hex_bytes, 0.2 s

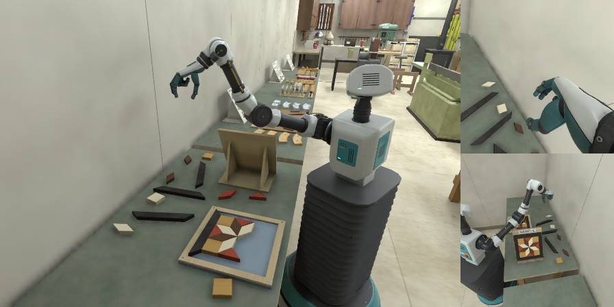R -180 266 1094, -15 99 -4, -97 -16 -17, 51, tips 15 14 124, 24 79 126, 6 80 126, -10 40 66, -21 39 59. Base. Camera 745, 1 43 90, 100 -1 0

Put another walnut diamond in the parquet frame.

5C082F86E7FA7E37FA799800800800800800800800800800800800800800800800800800800
